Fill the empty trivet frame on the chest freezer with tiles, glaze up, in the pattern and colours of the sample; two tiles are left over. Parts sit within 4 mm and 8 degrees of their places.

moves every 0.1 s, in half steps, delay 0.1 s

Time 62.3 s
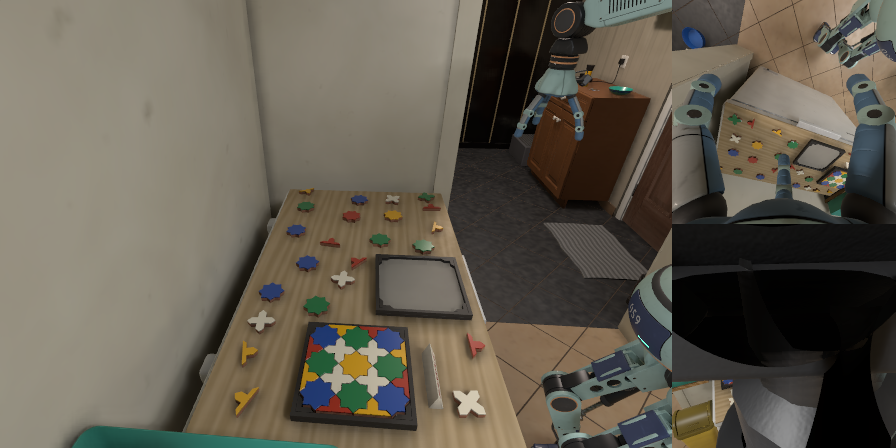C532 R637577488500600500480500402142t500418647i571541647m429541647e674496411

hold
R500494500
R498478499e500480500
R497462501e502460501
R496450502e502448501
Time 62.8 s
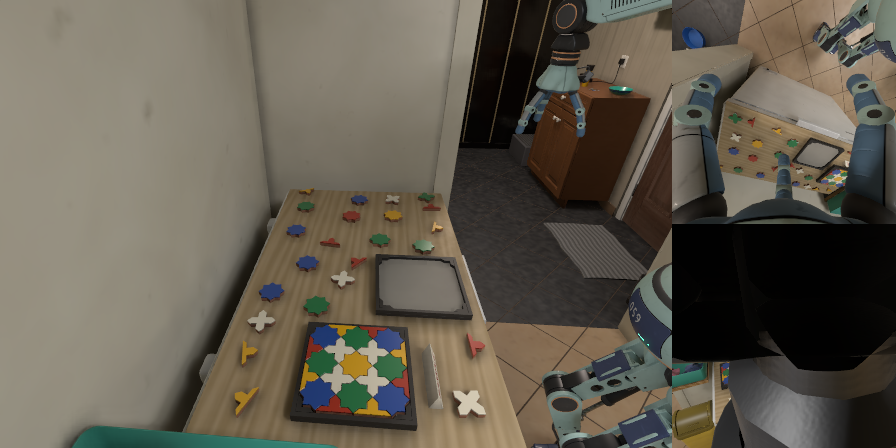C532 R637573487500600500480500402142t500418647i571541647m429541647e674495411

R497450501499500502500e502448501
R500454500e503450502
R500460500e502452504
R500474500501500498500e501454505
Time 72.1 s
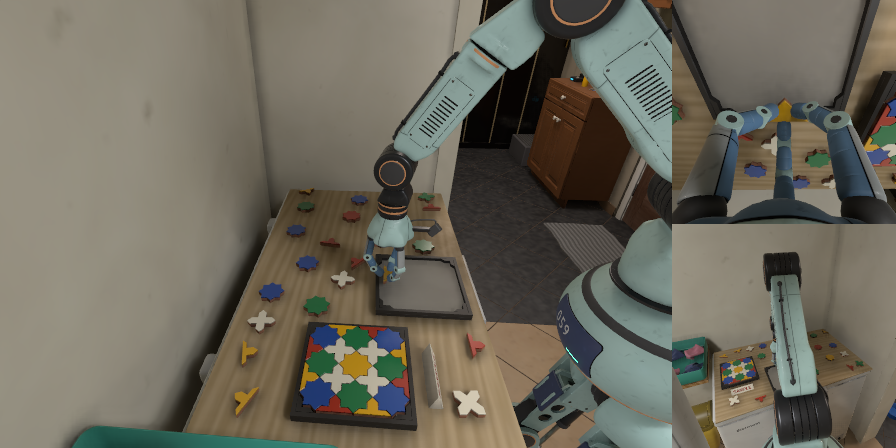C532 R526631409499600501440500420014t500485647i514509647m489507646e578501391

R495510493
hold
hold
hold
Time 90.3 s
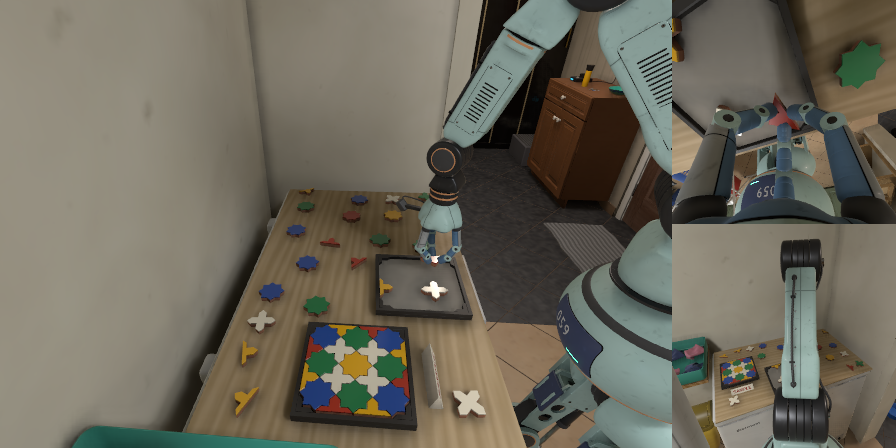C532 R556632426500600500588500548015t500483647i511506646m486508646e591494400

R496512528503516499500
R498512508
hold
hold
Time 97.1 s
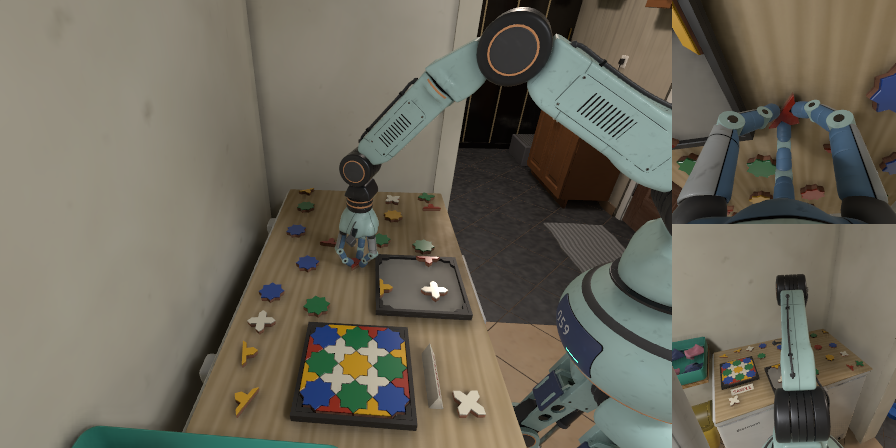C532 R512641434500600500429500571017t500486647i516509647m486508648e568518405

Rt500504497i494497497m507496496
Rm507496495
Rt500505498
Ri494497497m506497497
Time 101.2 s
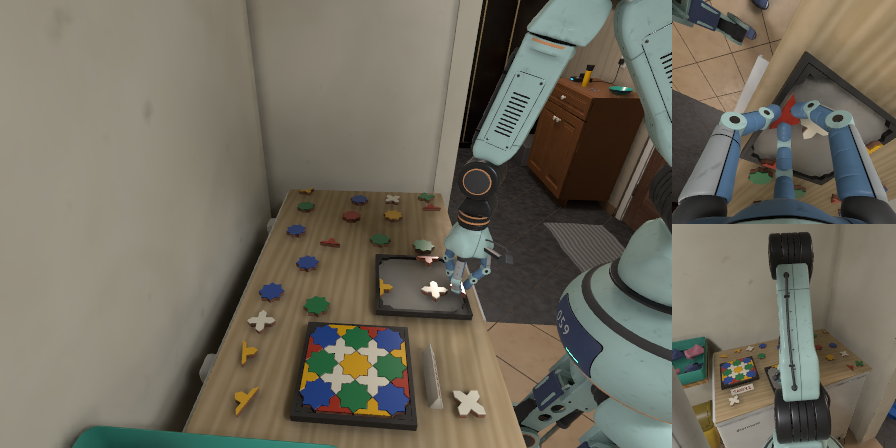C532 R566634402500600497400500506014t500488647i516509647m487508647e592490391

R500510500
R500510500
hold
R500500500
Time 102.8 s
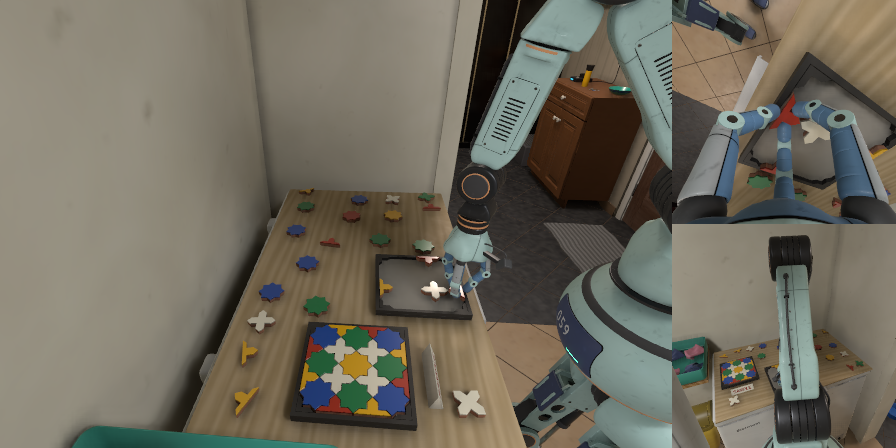C532 R566636402500600497400500506020t500485647i518510647m485509647e590492391

Rt500495500i501500500m497501500
Ri498499500
hold
hold
R500488493500498500500t500493500i506503500m494504500
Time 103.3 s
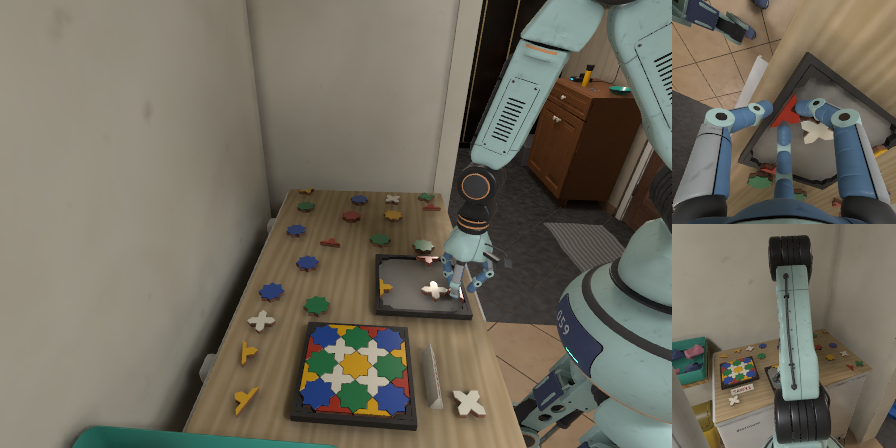C532 R566636402500600497400500506031t500477647i520512647m480511647e590492391

R498478480t500489500i510506500m490506500
R494482450
R489490420501498498500i505503500
R484494400501496498500
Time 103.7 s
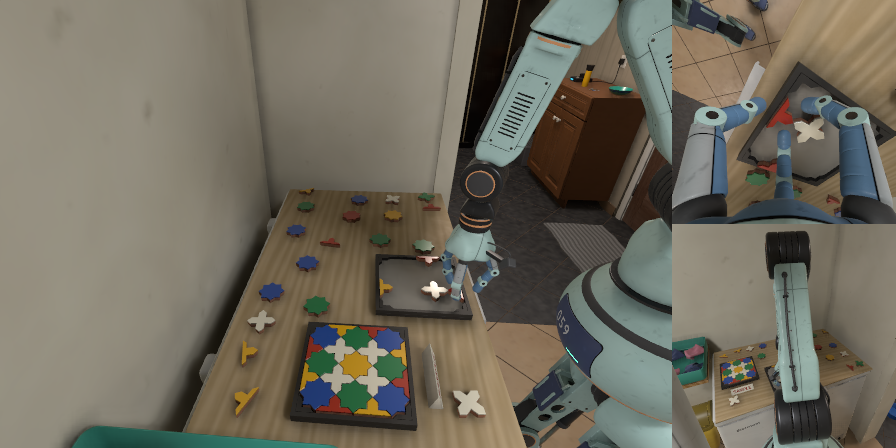C532 R565633397500600497400500505049t500467647i528516647m472516647e593489387

R483498393500496500500
R483500393500498500500
R483500393500498500500
R484500392500496500500
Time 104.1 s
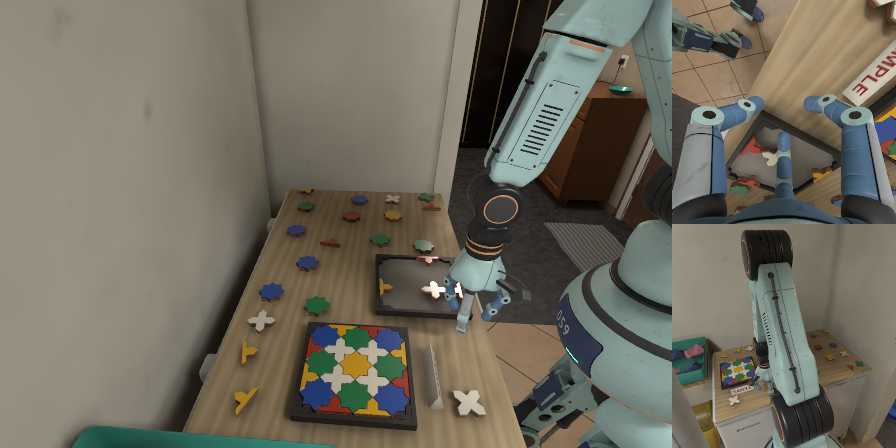C532 R561633375501600499400501503053t500466647i530517647m470517647e591489374

R482500391
R482502391500496500500
R484506396
R489514420
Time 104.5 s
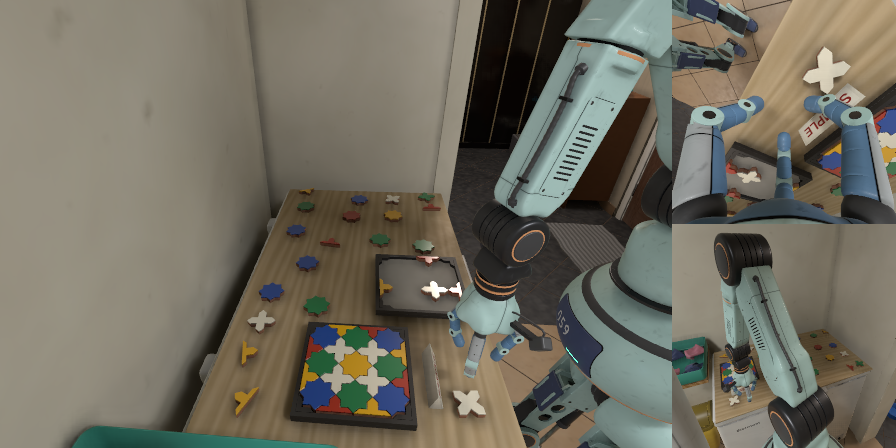C532 R557633351501600501400501500053t500466647i530517647m470517647e590490361

R492520447497498501500
R495518472
R498514492
R500508500
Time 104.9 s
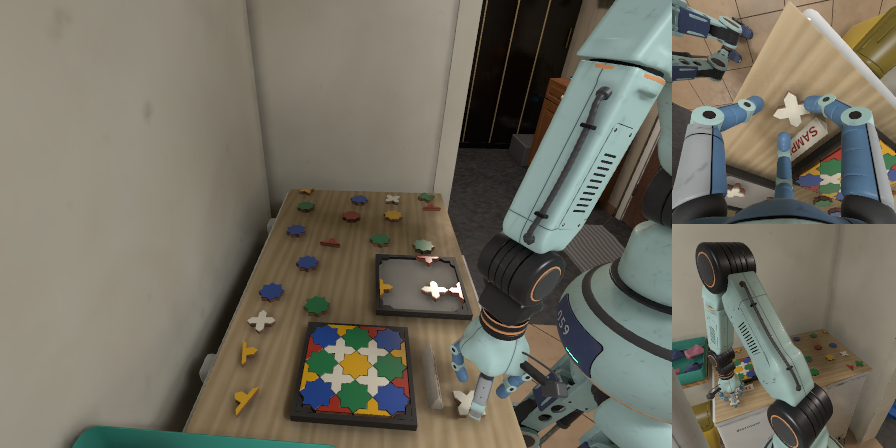C532 R555636339500600500400500499053t500466647i530517647m470517647e587494354

R500502500500500500500
R500500500
hold
hold
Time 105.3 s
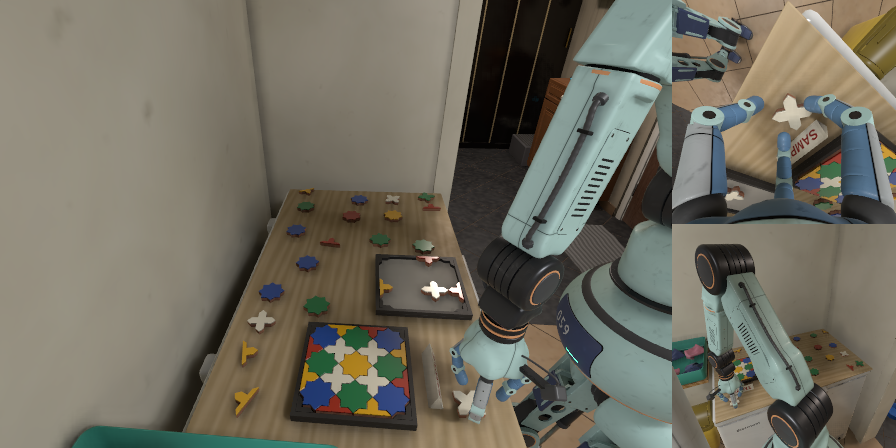C532 R555637338500600500400500499053t500466647i530517647m470517647e586495353

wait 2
R499508502t500505500i495497500m505497500
R501518503500502500500
R499520502t500505500i495497500m505497500
R500516500t500505500i495497500m505497500
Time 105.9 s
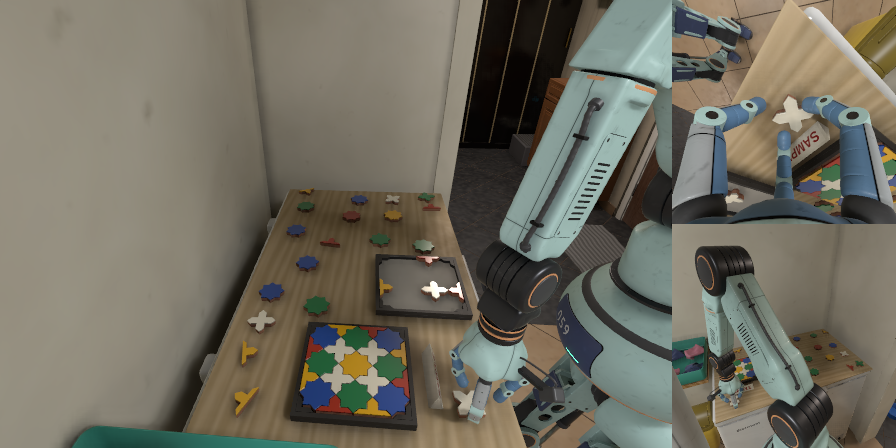C532 R555639339500600500400500500046t500469647i526515647m473516647e584496353

R500510500t500505500i495497500m505497500
Rt500505500i495497500m505497500
Rt500505500i495497500m505497500
Rt500505500i499500499m501500499
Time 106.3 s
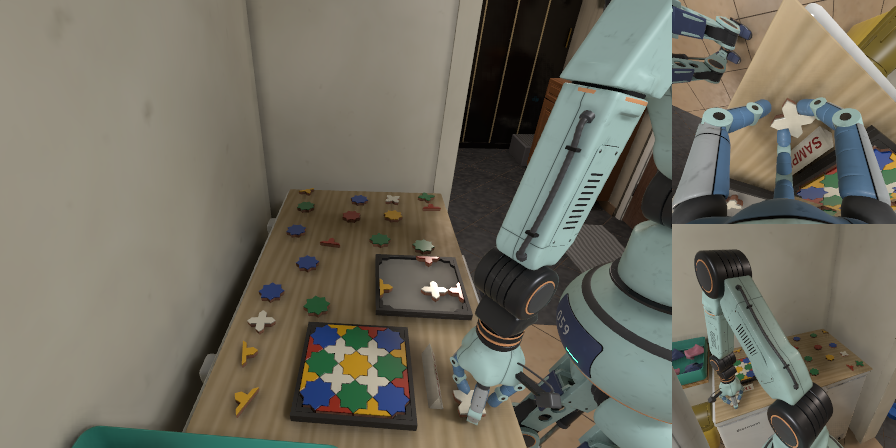C532 R555641339500600500400500500034t500475647i522512647m478512647e583497352

Rt500505500i500501499m501500499
Rt500505500
Rt500505500
Rt500505500
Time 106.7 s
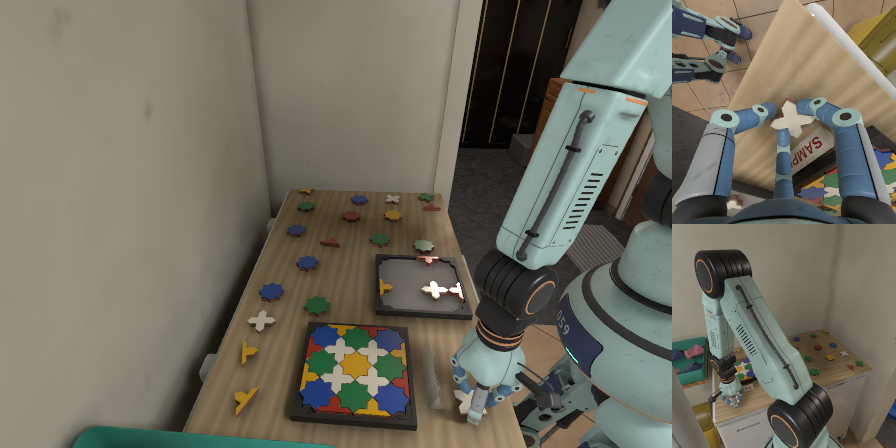C532 R555641339500600500400500500030t500482647i522512647m478512647e583497352

Rt500505500
Rt500505500
Rt500505500
Rt500505500
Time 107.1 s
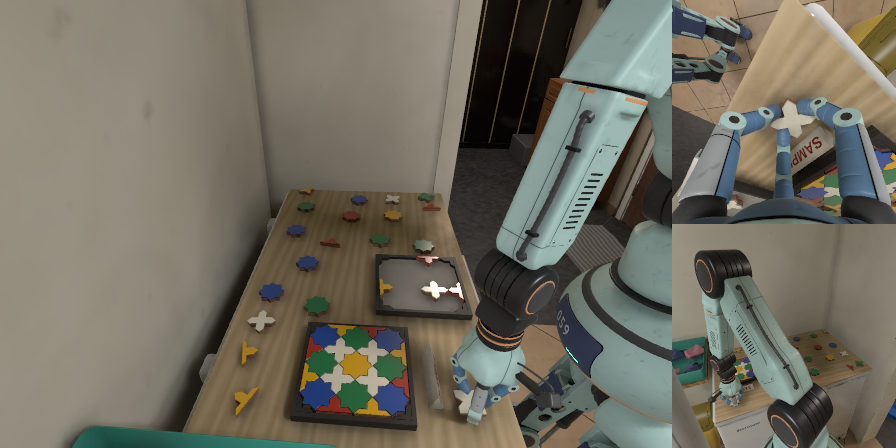C532 R555641339500600500400500500026t500488647i522512647m478512647e583497352

Rt500505500
Rt500502499i497499499m504498499
Rt500504497i493496497m508495497
Rt500503497
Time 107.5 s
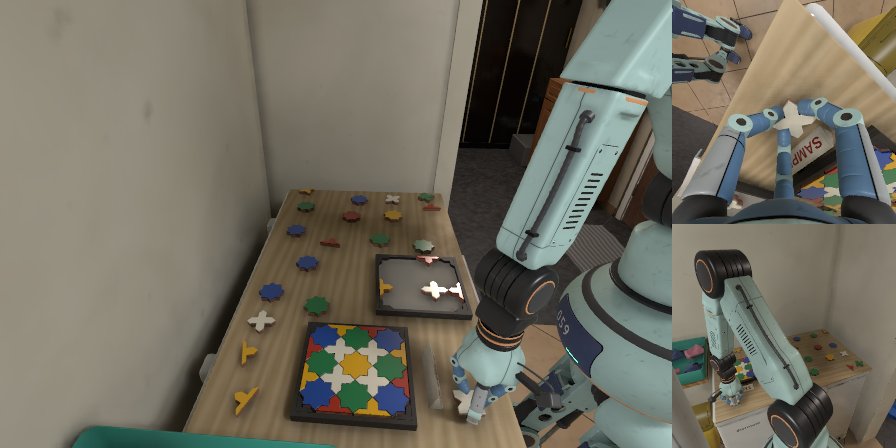C532 R555641339500600500400500500023t500492647i522513647m478513647e583497352

Ri494496498m507496497
hold
R500498500
R500484500i494498498
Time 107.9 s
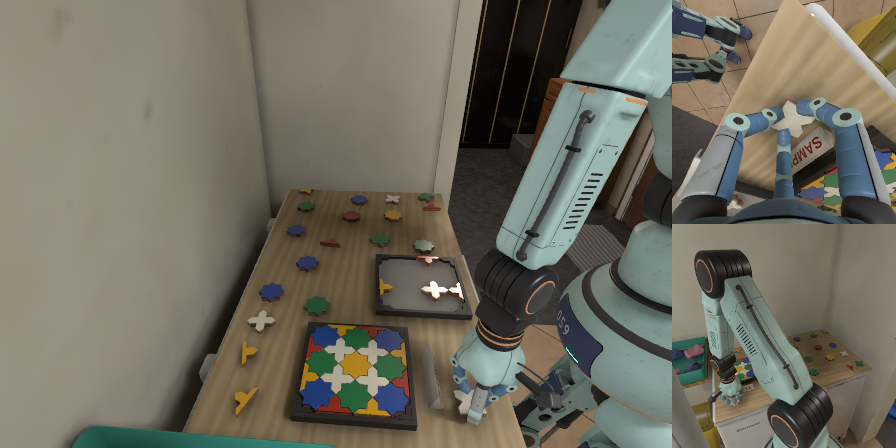C532 R555641339500600500400500500022t500491646i521512646m479512647e583497352

R500468504500496500500
R501458531500488500500
R502458561500480500500
R501472586500476500500
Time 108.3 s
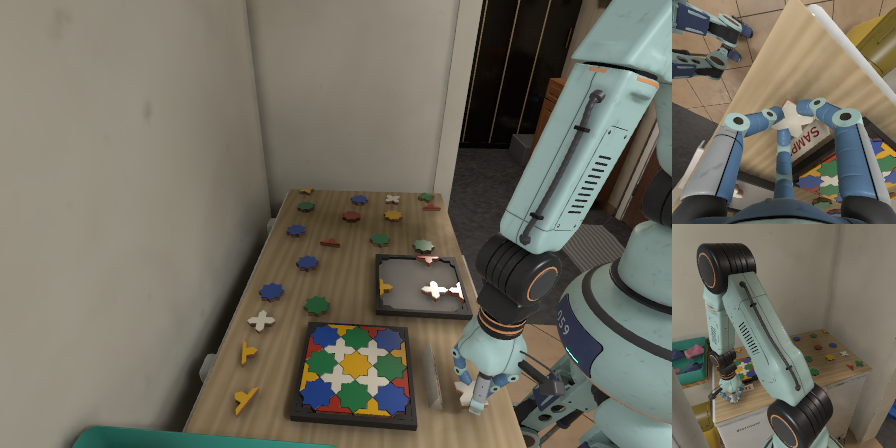C532 R555635341500600500400500496022t500491646i521512646m479512647e587493355

R499488598500474500500
R499496601500476500500
R500498604503476499500
R500500604503476499500
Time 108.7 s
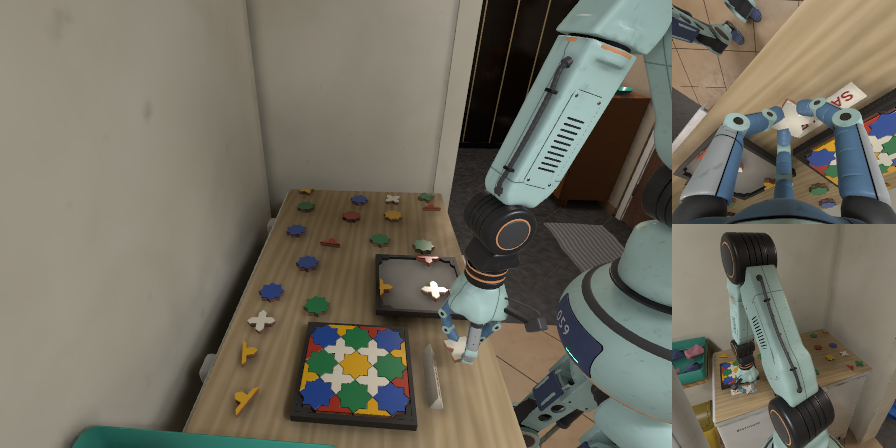C532 R556631361500600499403500477022t500491646i521512646m479512647e590489367

R500502604502476501500
R500502604502476501500
R499502606503476499500
R499500606501476498500
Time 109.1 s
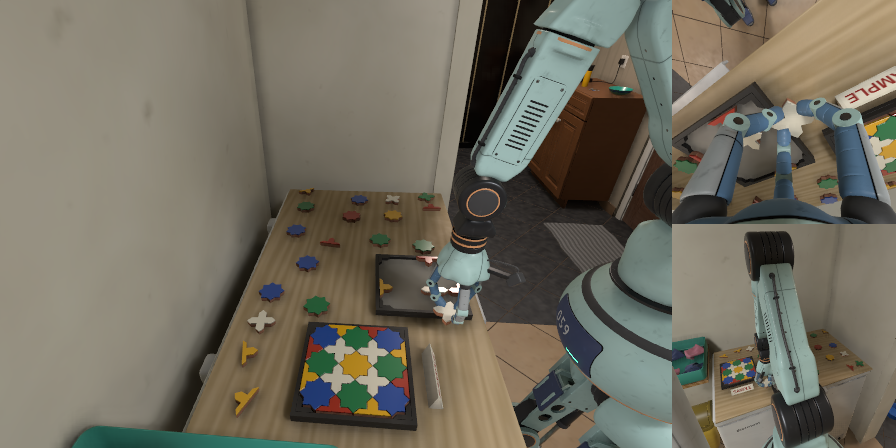C532 R556631384500600499408499460022t500492646i521512646m479512647e591489379

R502502605501474498500
R500502604502474501500
R500502599503476499500
R500504583503482499500
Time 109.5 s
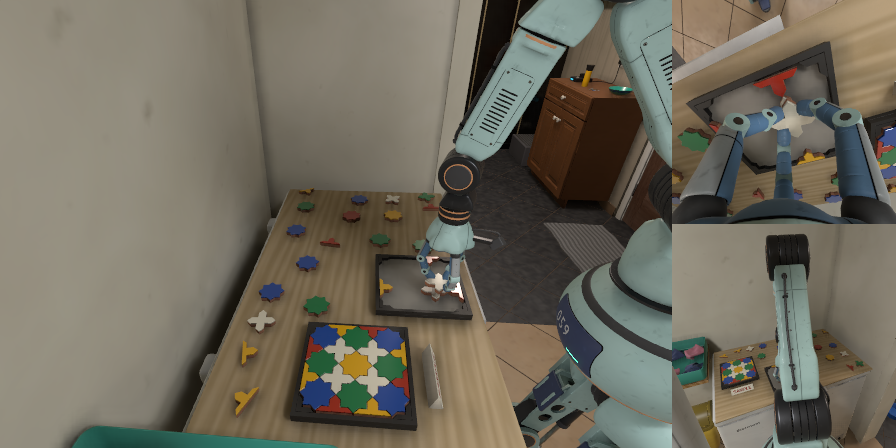C532 R556632406500600499417499444022t500492646i521512646m479512647e591491391

R499506562502488501500
R500508532
R499510509
hold
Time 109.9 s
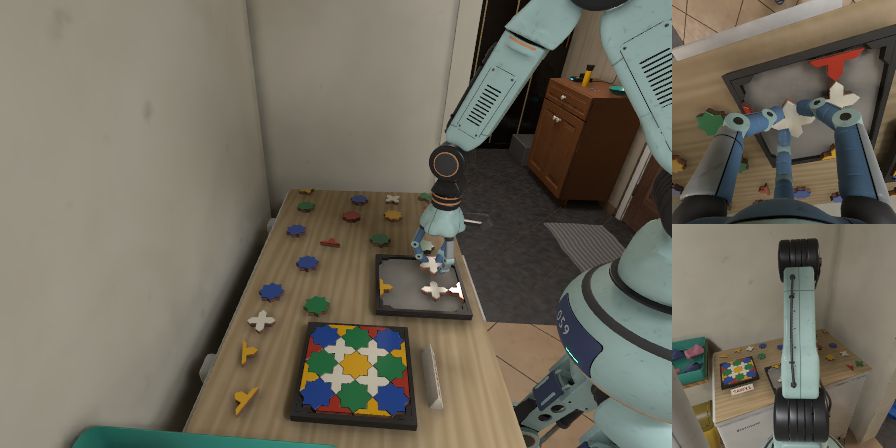C532 R557633420500600499423499436022t500492646i521512646m479512647e591493398

hold
R500500500
hold
hold
hold
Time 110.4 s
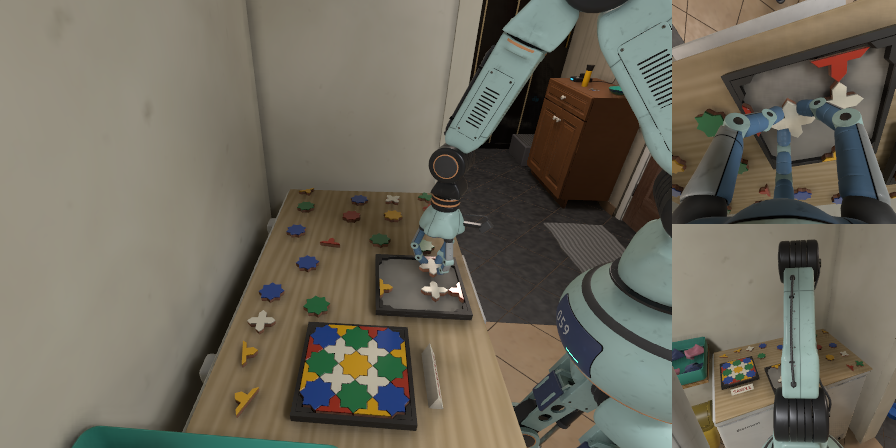C532 R556633420500600500423500436022t500492646i521512646m479512647e590494398

hold
R500502500
R499504502498500503500
R499506502
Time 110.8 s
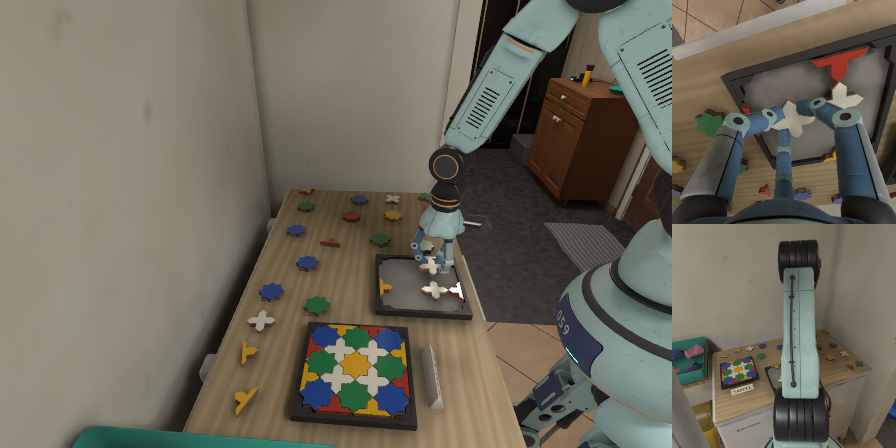C532 R556634420500600500423500436022t500492646i521512646m479512647e590494398

R502506501497500501500
R501508498
R500508500
R500508500
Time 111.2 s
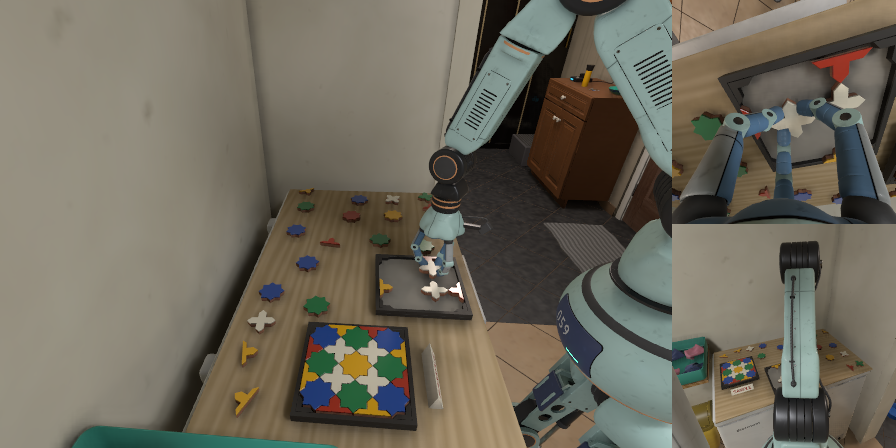C532 R556635420499600498423498436022t500492646i521512646m479512647e589495400

R500508500
R500508500
R500508500
R500508500
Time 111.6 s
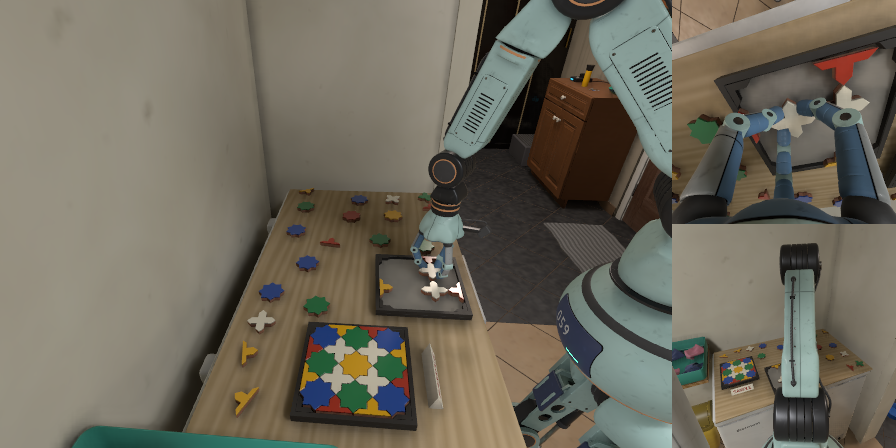C532 R556637420499600498423498436022t500492646i521512646m479512647e588496400

Rt500502499
hold
hold
Ri495498498m505497498
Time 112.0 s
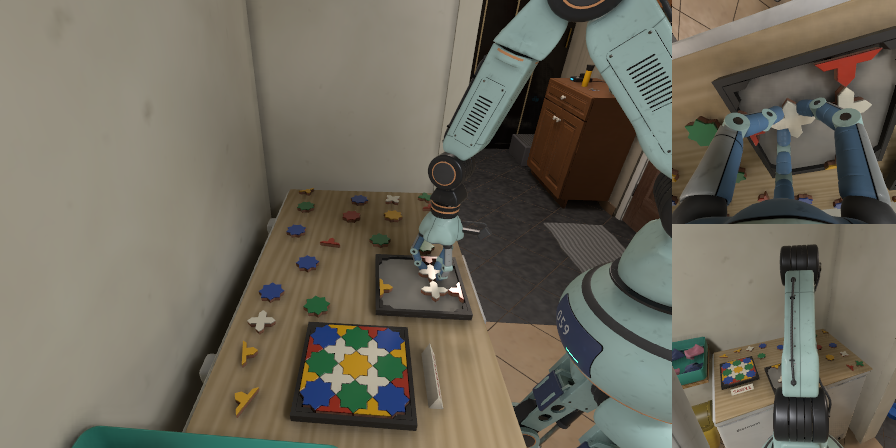C532 R556638420499600498423498436022t500491646i521512646m479511647e587497401

Rt500501500i498499500m502499500
Rt500499500i501501500m499501500
Rt500497500i503502500m497502500
Rt500495500i505503500m496503500
Rt500482500i510506500m491506500
Ri505503500m495504500
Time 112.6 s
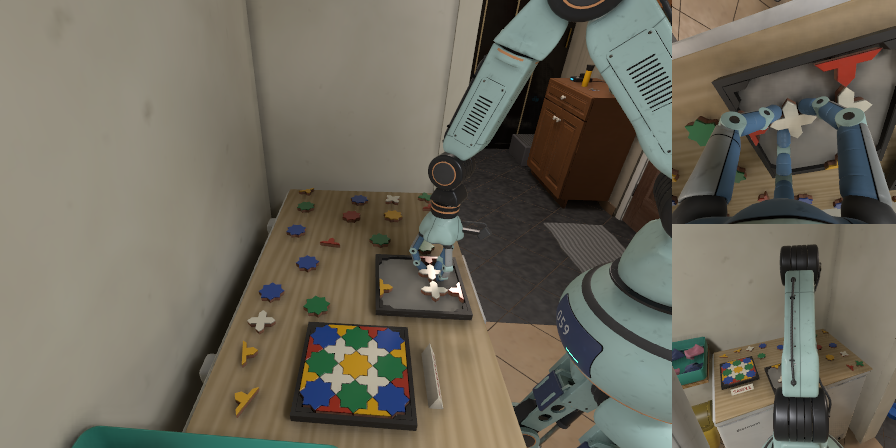C532 R556638420499600498423498436031t500486646i525514647m476514647e587497401

Ri499500500m500500499
Ri495497500m504498500
hold
hold
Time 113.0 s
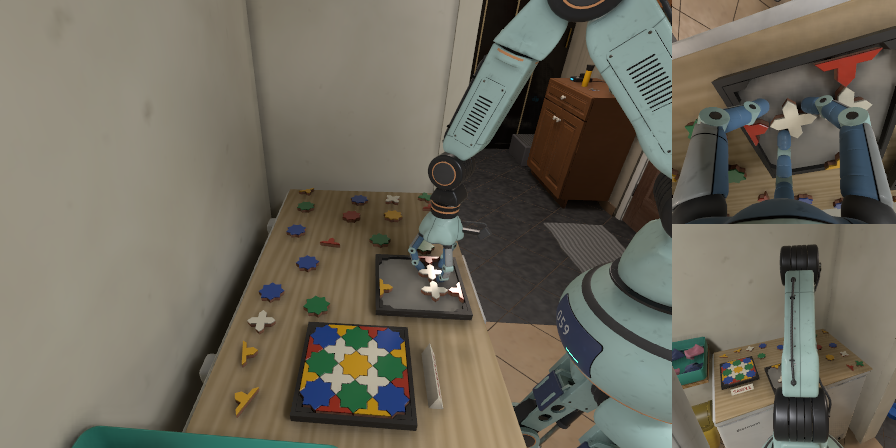C532 R556638420499600498423498436043t500472646i526515647m474515647e587497401

Rm501499500
hold
R500498500t500499500i501501500m499500500
R498484499
R494470503500502500500
R466468519500508500500
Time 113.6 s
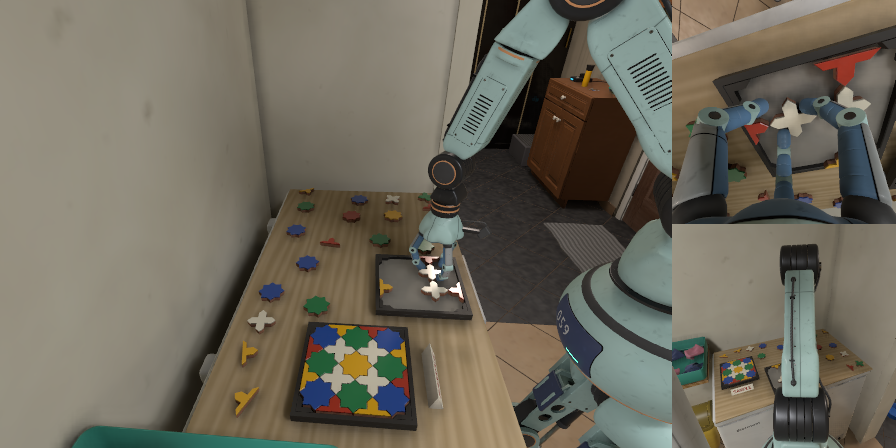C532 R556637420499600498423498436042t500471646i525514647m475514647e588496400

R435474536500514500500
R418486545501518498500
R411494550501518498500
R411500550500516500500
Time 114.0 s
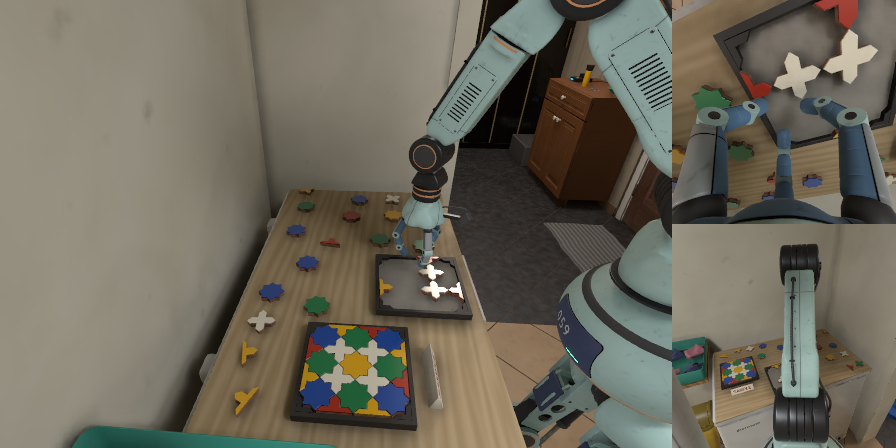C532 R544631427499600498417498444043t500471646i526515647m475514647e587497401

R408502551502516501500
R408502551502518501500
R408500551502518501500
R410500552502516501500
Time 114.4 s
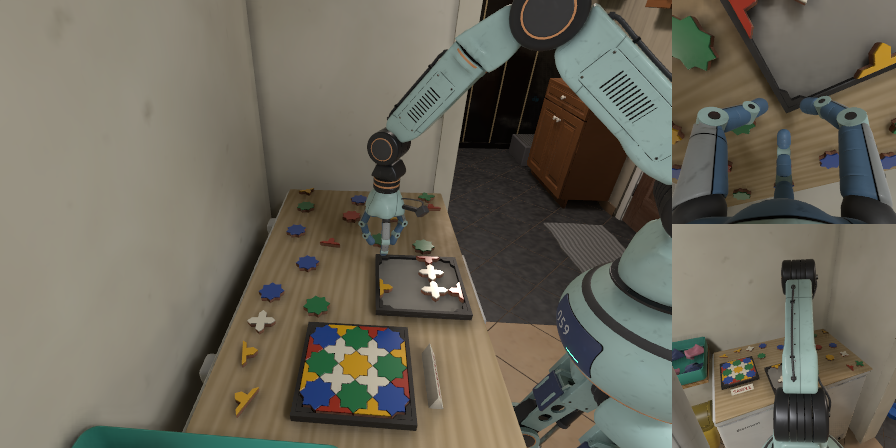C532 R525631438500600499411499454043t500471646i526515647m475514647e578508406

R410502552502516501500
R408504551502516501500
R415508548502516501500
R435518536502512501500
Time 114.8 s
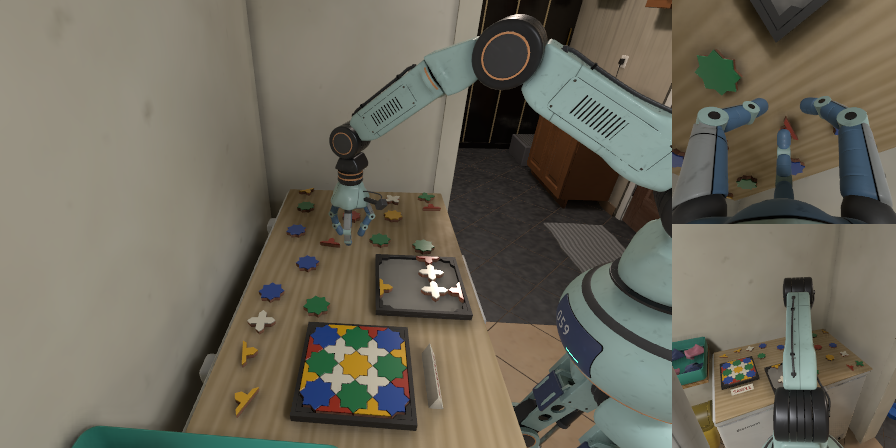C532 R505631450501600499406500466043t500471646i526515647m474514647e568523412

R457526523501508503500
R478522510501504503500
R494514503
hold
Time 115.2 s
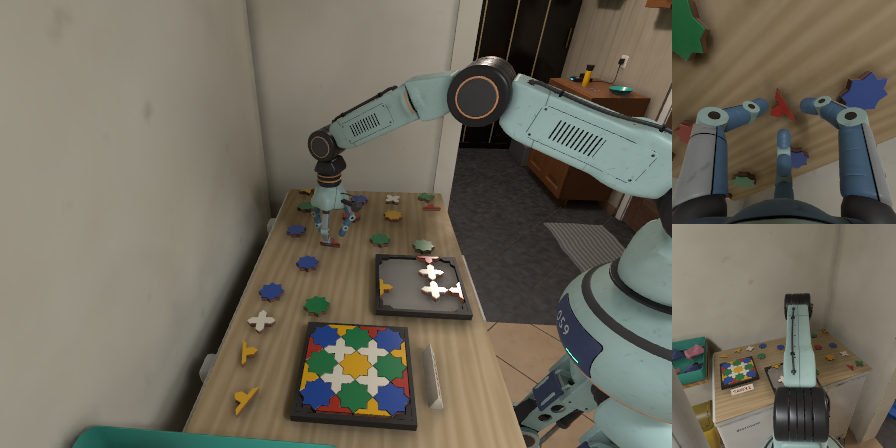C532 R495636455501600500404500473043t500471646i526515647m474514647e563538415

hold
R500500500
hold
hold
hold
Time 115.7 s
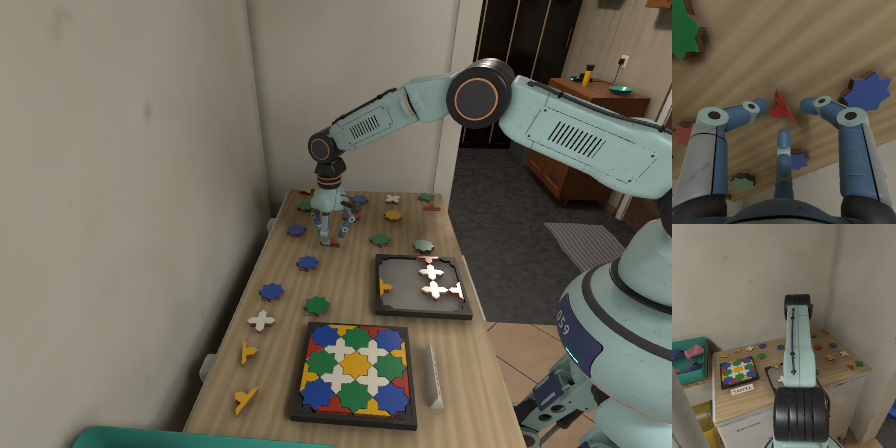C532 R495637455500600500404500473043t500471646i526515647m474514647e563538415

hold
R502508501t500504500i496497500m505497500
R502518501
R502520501t500504500i496498500m505497500
R499516502t500504500i495498500m505497500
R500510500t500504500i496498500m505497500
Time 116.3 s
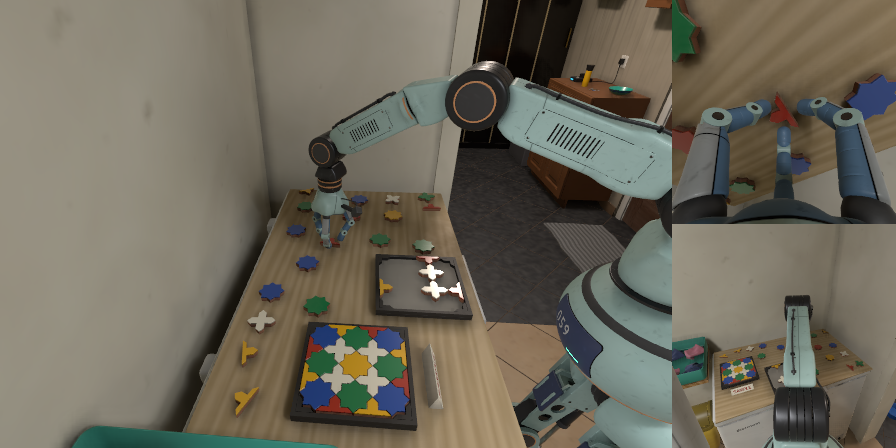C532 R495639455500600500404500472034t500475646i522512647m479512647e562539416

Rt500504500i496497500m505497500
Rt500504500i496497500m505497499
Rt500504500i496497500m505497499
Rt500504500i495498500m505497500
